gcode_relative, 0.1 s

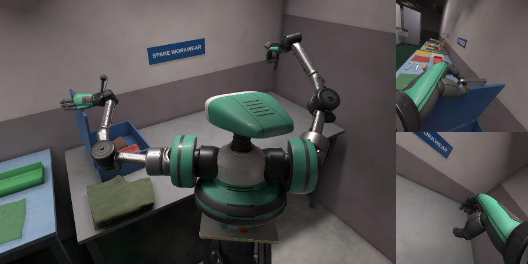R 674 -170 536, 25 4 -97, 92 30 25, 52, tips 15 13 124, 21 80 125, 4 81 125, -13 81 122, -27 83 109. L 410 807 442, 58 67 -47, 60 -74 -31, 33, tips 21 -39 125, 21 -53 125, 4 -120 123, -14 -118 118, -31 -110 98. Base. Camera -696 46 1003, 83 12 -55, 11 -99 -4

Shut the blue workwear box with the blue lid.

T1 G91 G1 X0.0 Y0.0 Z0.0 A0.0 B0.0 C0.0 S52.3
T2 G91 G1 X3.5 Y-5.1 Z-1.0 A0.7 B0.6 C-0.1 S32.9
